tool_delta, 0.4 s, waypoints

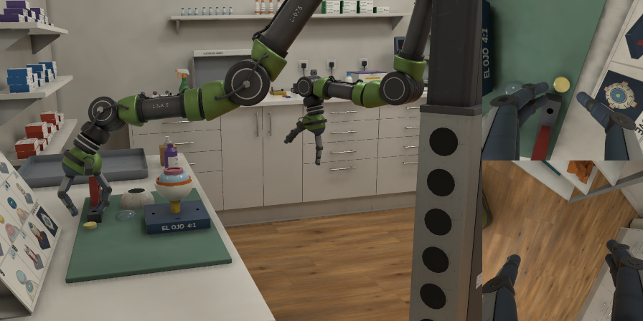R 217 389 1767, -30 91 30, -64 -42 64, 126, tips 0 -75 146, 12 74 147, -12 74 147. L -385 385 1151, 1 100 1, -92 1 -39, 42, tips 0 30 146, 12 -29 147, -12 -29 147. Base. Camera 448, -1 23 97, 100 2 0

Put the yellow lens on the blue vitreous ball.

R500500500i500500500m500500500 L501500535500500500501t500500500i500500500m500500500 B500500500
